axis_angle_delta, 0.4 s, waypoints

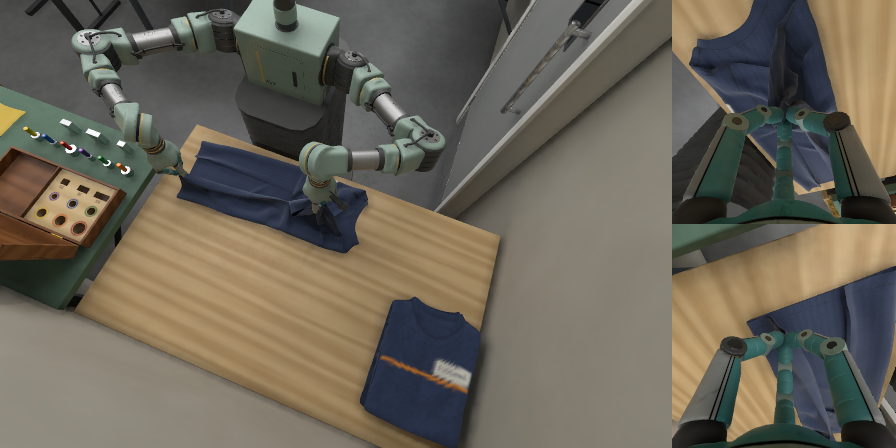R 484 -224 888, 0 0 -100, -71 71 0, 1, tips 0 -9 145, 7 5 143, -6 5 143. L 437 269 959, 1 0 -100, 100 9 1, 3, tips 0 11 144, 8 -4 144, -8 -4 144. Base. Camera 777 414 1822, -32 -8 -94, -36 93 4

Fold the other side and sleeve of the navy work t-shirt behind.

right position: 2.9 0.2 2.0; rotation: -0.58 -0.76 -0.30 0.1; gripper: 0.0; thumb: 0.0 0.6 -0.3; index: -0.6 -0.5 -0.4; middle: 0.7 -0.5 -0.5
left position: 6.1 0.2 4.2; rotation: 0.06 -1.00 -0.04 2.0; gripper: 0.0; thumb: 0.0 -0.6 -0.3; index: -0.9 0.4 -0.5; middle: 0.9 0.4 -0.5
